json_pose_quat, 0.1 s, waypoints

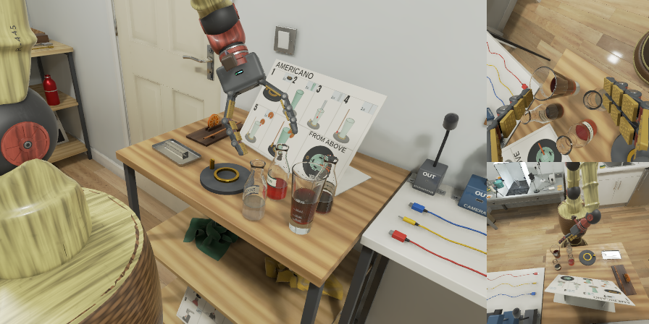R 467 -123 213, -10 -61 -79, -55 70 -47, 106. Base. Camera -89 -467 535, 70 51 -50, 61 -79 6
{"arm": {"position": [0.467, -0.123, 0.213], "rotation": [0.139, 0.256, -0.910, 0.295], "gripper": 0.106}, "base": [0.000, 0.000, 0.000]}

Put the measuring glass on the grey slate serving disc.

{"arm": {"position": [0.470, -0.146, 0.227], "rotation": [0.070, 0.159, -0.954, 0.243]}}
